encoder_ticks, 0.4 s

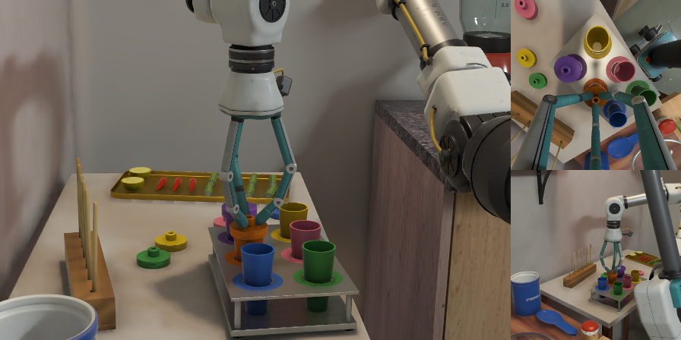R joints 15 129 16 122 -51 78 110, 431 -266 917, 0 0 -100, -26 97 0, 13, tips 0 -13 199, 10 6 199, -13 7 199. Torso joints 131. Camera 657 807 1301, -20 -94 -28, -98 21 1
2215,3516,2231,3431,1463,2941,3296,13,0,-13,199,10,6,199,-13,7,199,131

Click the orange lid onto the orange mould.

2211,3515,2230,3433,1460,2936,3297,21,0,-18,199,15,9,199,-17,9,199,131
